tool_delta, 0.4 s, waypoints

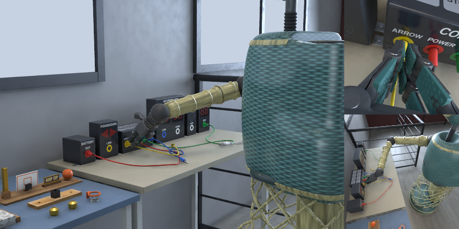R -187 451 2089, -57 66 49, 65 0 76, 4. Base. Camera 515, 0 15 99, 100 0 0

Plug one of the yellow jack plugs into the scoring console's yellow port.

R499500501501504500496 B500500500
